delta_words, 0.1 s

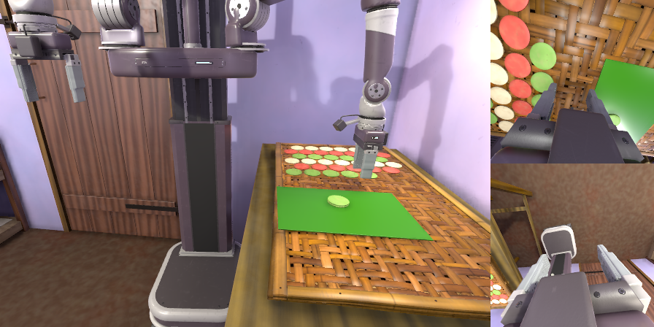R -412 76 584, 0 100 0, -100 0 2, 94. L 341 292 704, 0 100 0, -9 0 -100, 60. Base. Camera 377, 0 37 93, 100 -1 0

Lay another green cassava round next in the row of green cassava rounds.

R near 1 tipaway 0 L left 34 down 1 near 38 tipaway 0 B500500500
